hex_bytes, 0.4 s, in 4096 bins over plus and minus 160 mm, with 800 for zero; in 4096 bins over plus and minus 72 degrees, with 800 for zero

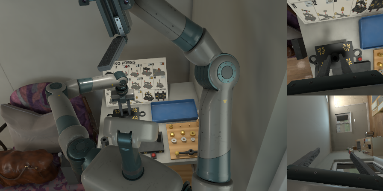R -106 216 421, -15 -9 -98, 22 97 -12, 128. L -193 1148 1159, 0 100 0, 100 0 4, 34. Base. Camera 2119, -5 66 75, 100 7 0

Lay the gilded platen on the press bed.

8007FF7F88008008000004909D15DC8038027FDD09800800800
